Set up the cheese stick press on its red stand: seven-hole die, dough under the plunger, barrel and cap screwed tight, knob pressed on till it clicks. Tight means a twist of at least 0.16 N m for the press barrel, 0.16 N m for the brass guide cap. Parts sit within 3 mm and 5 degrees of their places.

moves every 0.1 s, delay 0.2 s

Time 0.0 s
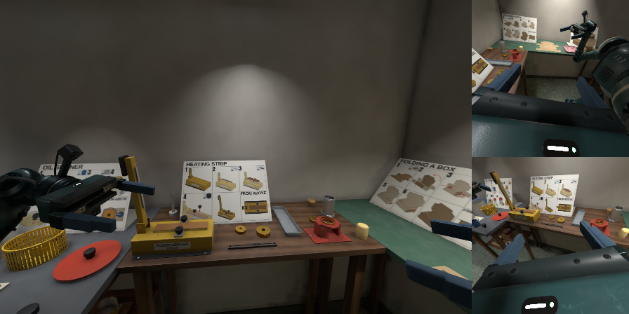C510 R562542302452523585585488551110e610601246 L449540327599516498497509400110e377583277 E519510

hold
R500498500 L500498500
R500494500e500494500 L500494500e500494500
R500488500e499488499 L500487500e500487500
R500482500e499482499 L500482500e500482500
R500477500e501477501 L500478500e500478501
R500473500e503472504 L500473500e499474502
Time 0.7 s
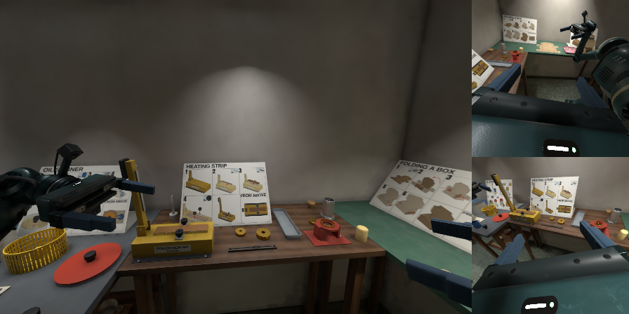C510 R562542302452523585585488551110e610600246 L449540327599516498497509400110e377583277 E519510

R500476500e502475503 L500475500e499476501
R500480500e501479500 L500480500e500480500
R500481500e499482499 L500482500e500482500
R500481500e499482499 L500482500e501482500
R500481500e499481499 L500480500e500480500
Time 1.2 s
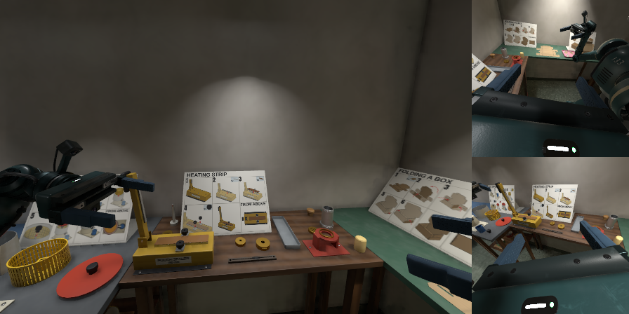C510 R562541302452523585585488551110e611599247 L449539327599516498497509400110e376582277 E519510

R500480500e500480500 L500480500e500480500
R500480500e500480500 L500481500e500480500
R500479500e500479500 L500479500e500479500
R500480500e500480500 L500479500e500479500
R500481500e500481500 L500481500e500480500
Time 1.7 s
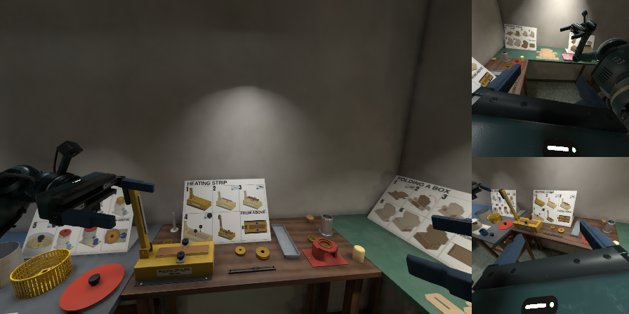C510 R562541302452523585585488551110e611599247 L449539327599516498497509400110e376582277 E519510

R500482500e500482500 L500482500e500482500
R500482500e500482500 L500482500e500482500
R500484500e498485498 L500485500e501484499
R500490500e496490496 L500490500e501488498
hold
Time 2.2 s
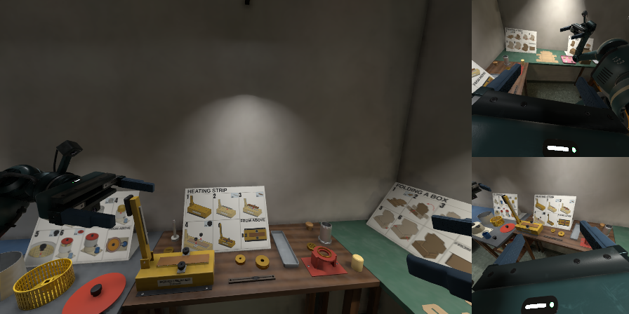C510 R562541302452523585585488551110e611599246 L449539327599516498497509400110e376582277 E519510

R500499500
hold
hold
R500500500
L500499500
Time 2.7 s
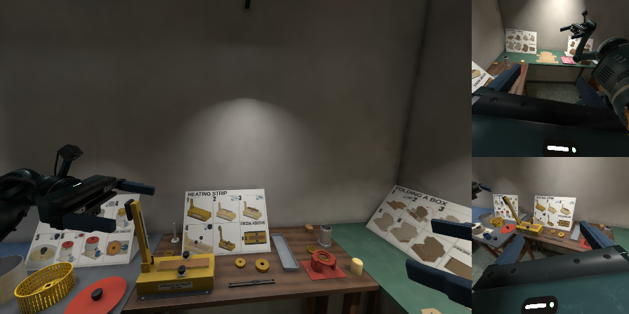C510 R562542302452523585585488551110e610600246 L449541327599516498497509400110e377583277 E519510

B505498500
B514495501
B524492501
B533489502
B540486502
B547484503
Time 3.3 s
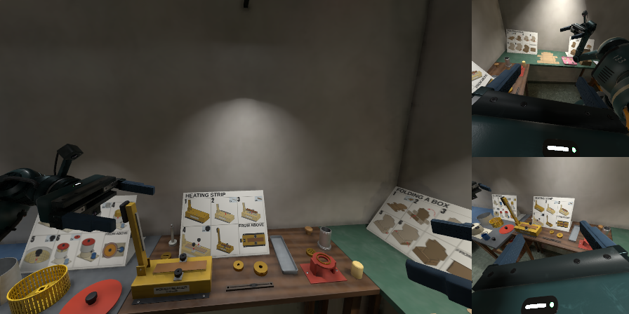C510 R562542302452523585585488551110e612601248 L449540327599516499497509400110e378583278 E519510

B553482503
B557480503
B560479503
B562479503
B563479503
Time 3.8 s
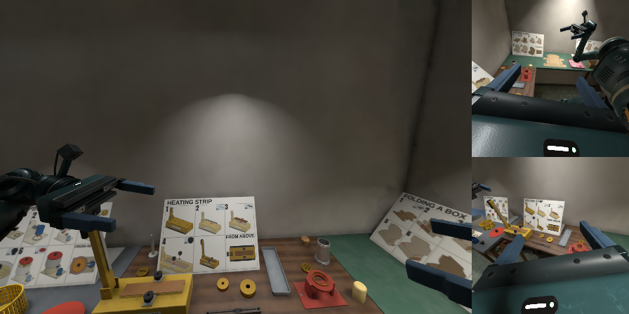C510 R562542302452523585585488551110e613600249 L449540327599515499497509400110e379583279 E519510

B562479503
B560479503
B556480503
B553482503
B546484503
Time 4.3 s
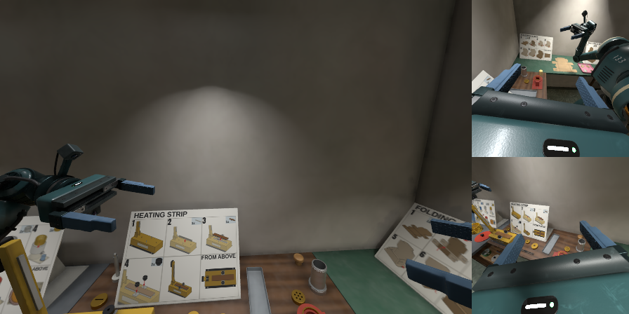C510 R562542302452523585585488551110e612600248 L449540327599516498497509400110e378583279 E519510

B539487502
B531489502
B522492501
B513495501
hold
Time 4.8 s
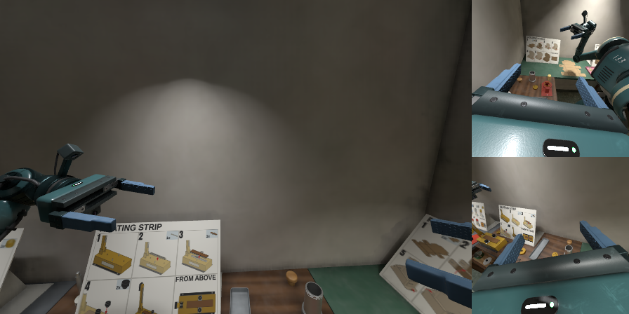C510 R562542302452523585585488551110e611600246 L449540327599516498497509400110e377583277 E519510

hold
hold
hold
hold
hold
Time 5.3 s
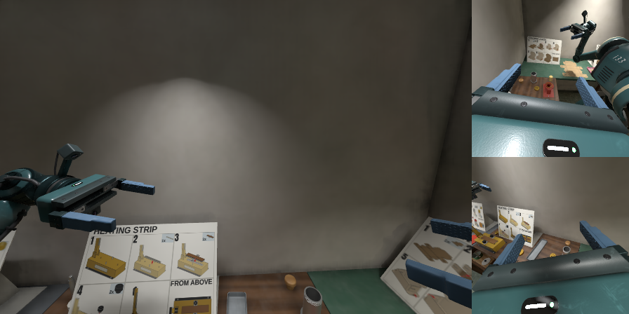C510 R562542302452523585585488551110e610601246 L449540327599516498497509400110e377583277 E519510

hold
E497510
E488535
E477568
E467596
E462611
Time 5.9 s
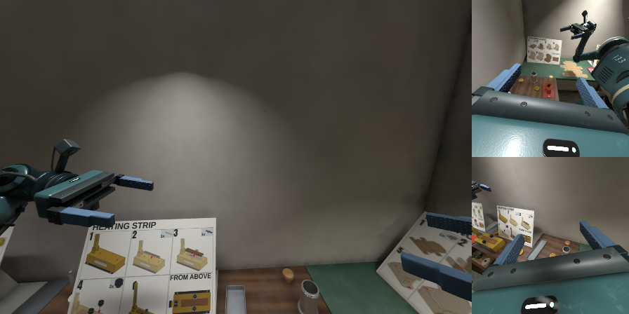C515 R560541303450523583584488553110e610599248 L446539325599516501500509400110e375581273 E517514

E463607
E470586
E482552
hold
hold
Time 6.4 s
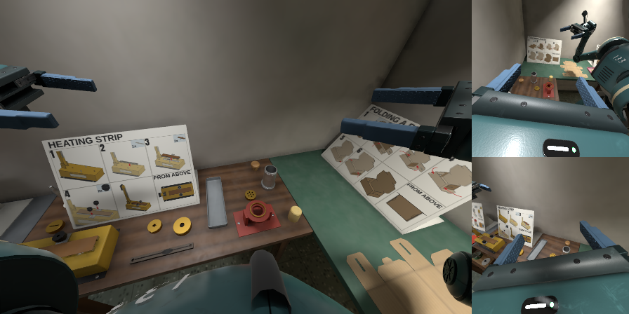C545 R545530314435523573572488568110e605588269 L430528315597516519518509402110e370571250 E507545

hold
hold
hold
hold
R495511504497501498465
R490524509493503496500
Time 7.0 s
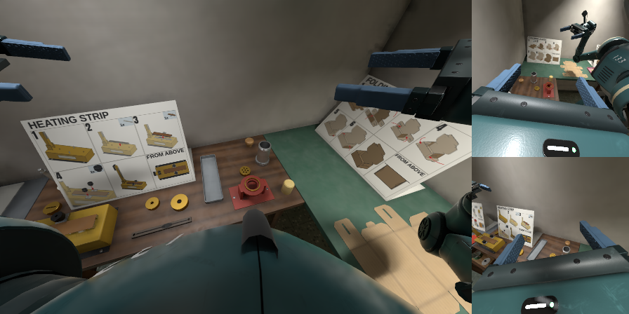C548 R544529315434523572571488569110e604587272 L428527314596516521520509402110e369570248 E506548

R485537514489505495500
R481547517486507493500
R478554518483508492500e489505506
R477556519482508491500e484506511
R477558520482508491500e481506513
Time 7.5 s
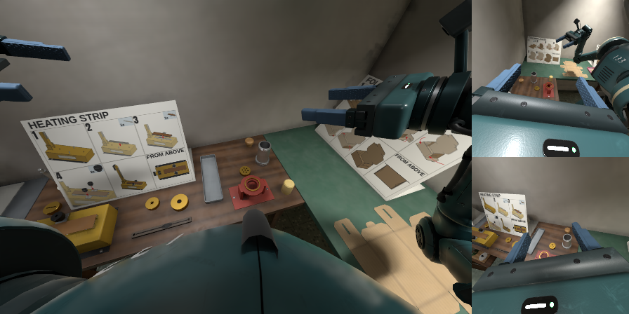C548 R535551323445546570577494564075e601590272 L428527314596516521520509402110e369570248 E506548

R477558519482509491500e478506514
R477557518481508491500e483498516
R476557518481508490500e490489519
R477557518482508491500e485490520
R478557518483508491500e481493519
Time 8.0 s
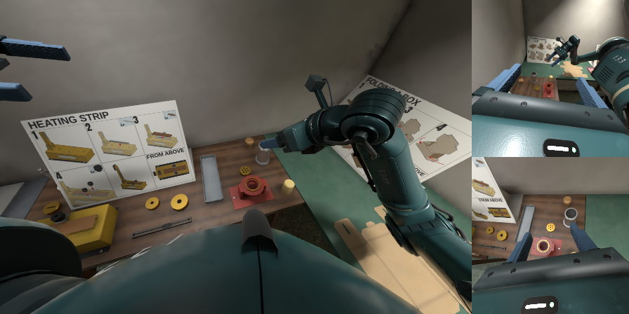C548 R522583333466576555585500552075e592590280 L428527314596516521520509402110e369570248 E506548

R478556518484508492500e477495518
R479555518485507493500
R483552516488505494500
R487545514492504496500
R491535511496502499500
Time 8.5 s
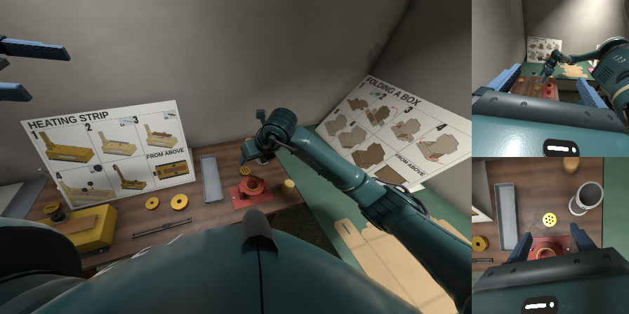C548 R511613343486593534592500540075e579589288 L428527314596516521520509402110e369569248 E506548

R495523507498501500500
R498513504
R499506502
hold
hold
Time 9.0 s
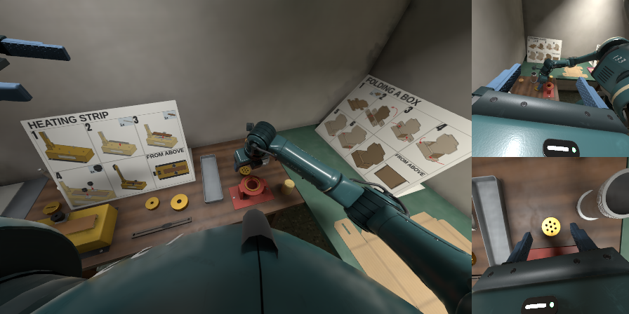C548 R508625346488595530593500538075e575591288 L428527314596516521520509402110e369569248 E506548

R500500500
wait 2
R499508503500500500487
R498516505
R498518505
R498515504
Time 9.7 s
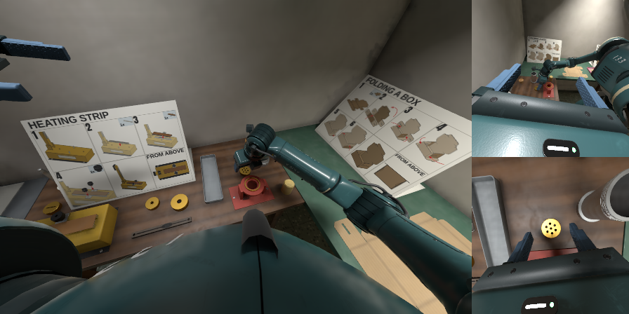C548 R508629347488595530593500538063e574592288 L428527314596516521520509402110e369569248 E506548

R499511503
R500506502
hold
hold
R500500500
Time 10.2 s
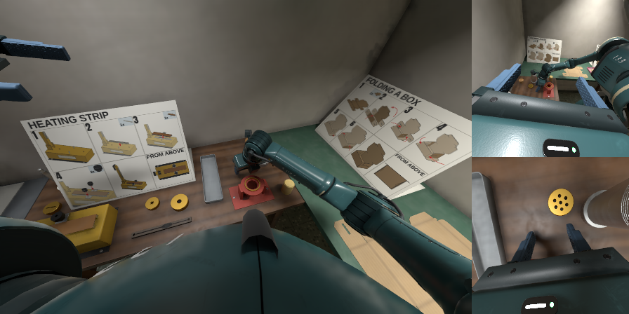C548 R507634349488595530593500538062e573593287 L428527314596516521520509402110e369569248 E506548

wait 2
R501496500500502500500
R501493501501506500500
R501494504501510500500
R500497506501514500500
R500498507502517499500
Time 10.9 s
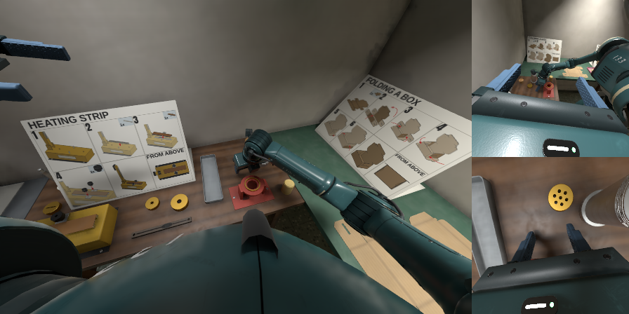C548 R507632349490594532595500532062e572593287 L428527314596516521520509402110e369569248 E506548

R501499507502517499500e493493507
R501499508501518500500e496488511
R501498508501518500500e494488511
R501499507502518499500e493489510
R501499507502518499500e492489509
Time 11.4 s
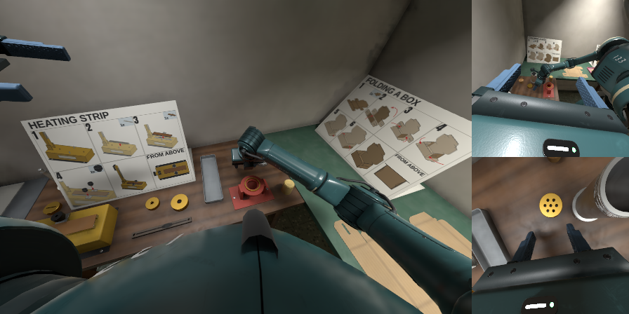C548 R508631353501594535600499500062e568589292 L428527314596516521520509402110e369569248 E506548

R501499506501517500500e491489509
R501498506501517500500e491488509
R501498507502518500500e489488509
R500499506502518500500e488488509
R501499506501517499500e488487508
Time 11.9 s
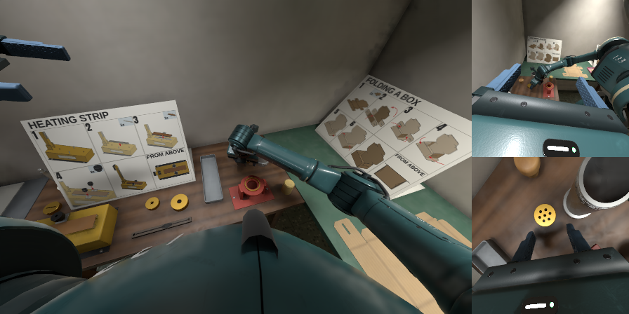C548 R508630357515592536594498467062e563583297 L428527314596516521520509402110e369569248 E506548

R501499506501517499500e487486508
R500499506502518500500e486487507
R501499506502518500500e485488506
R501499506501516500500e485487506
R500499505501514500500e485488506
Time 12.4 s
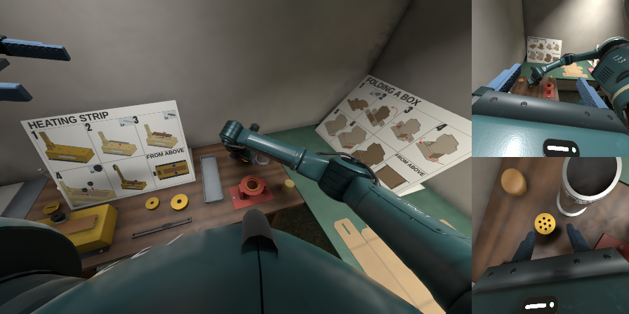C548 R509630360527591532577499436062e555575301 L428527314596516521520509402110e369569248 E506548

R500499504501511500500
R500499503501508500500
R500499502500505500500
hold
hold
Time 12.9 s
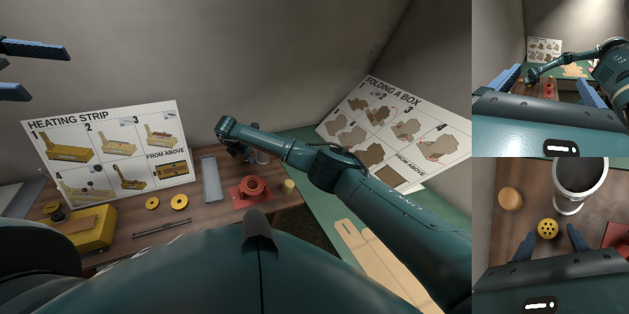C548 R509629363534590527561500421062e549572302 L428527314596516521520509402110e369569248 E506548

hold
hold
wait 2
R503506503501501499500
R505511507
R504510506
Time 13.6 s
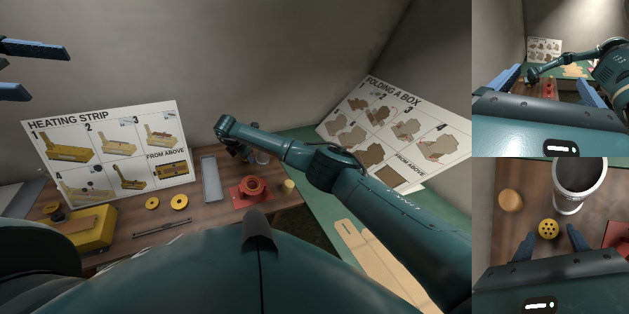C548 R510630363535590526560500420062e549572302 L428527314596516521520509402110e369569248 E506548

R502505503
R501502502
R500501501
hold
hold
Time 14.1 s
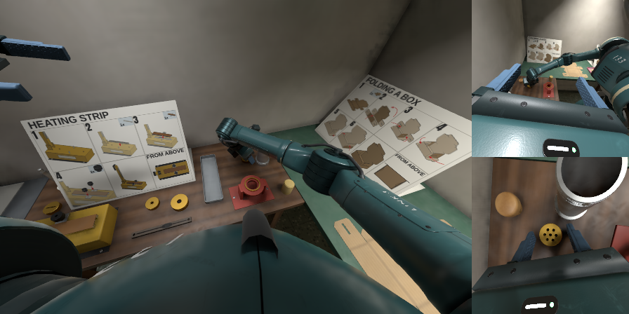C548 R511633365535590527560500420062e547572302 L428527314596516521520509402110e369569248 E506548

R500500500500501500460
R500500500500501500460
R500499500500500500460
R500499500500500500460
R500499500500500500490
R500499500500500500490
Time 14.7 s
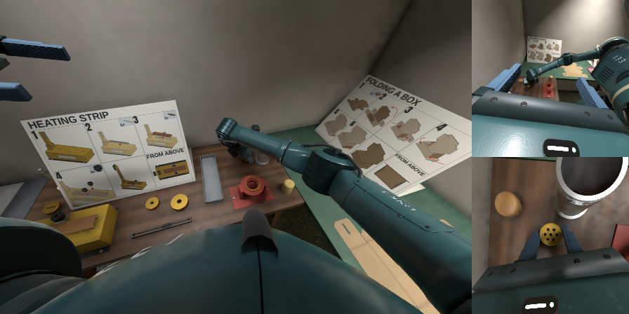C548 R511633365535590526560500420044e547572301 L428527314596516521520509402110e369569248 E506548

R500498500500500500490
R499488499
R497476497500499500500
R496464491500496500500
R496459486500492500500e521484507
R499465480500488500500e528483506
